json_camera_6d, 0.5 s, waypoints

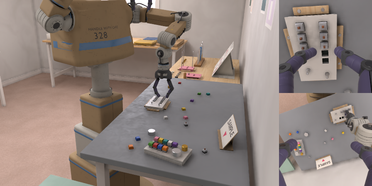R 10 -388 1135, 0 94 34, 64 -26 72, 91, tips 0 -56 146, 0 52 147. L 129 11 1386, 1 94 34, 94 11 -34, 29, tips 0 23 147, 0 -23 147. Base. Camera 1378, -1 -94 -34
{"right": {"position": [0.010, -0.388, 1.135], "rotation": [-0.765, -0.218, 0.606, 0.644, -0.263, 0.719], "gripper": 0.091, "thumb": [0.000, -0.056, 0.146], "index": [0.000, 0.052, 0.147]}, "left": {"position": [0.129, 0.011, 1.386], "rotation": [0.354, -0.325, 0.877, 0.935, 0.113, -0.336], "gripper": 0.029, "thumb": [0.000, 0.023, 0.147], "index": [0.000, -0.023, 0.147]}, "base": [0.000, 0.000, 0.000]}

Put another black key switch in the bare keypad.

{"right": {"position": [0.011, -0.388, 1.135], "rotation": [-0.765, -0.218, 0.606, 0.643, -0.262, 0.719], "gripper": 0.056, "thumb": [0.000, -0.042, 0.146], "index": [0.000, 0.029, 0.147]}, "left": {"position": [0.170, -0.087, 1.405], "rotation": [0.342, -0.328, 0.881, 0.940, 0.109, -0.324], "gripper": 0.032, "thumb": [0.000, 0.024, 0.147], "index": [0.000, -0.024, 0.147]}, "base": [0.000, 0.000, 0.001]}
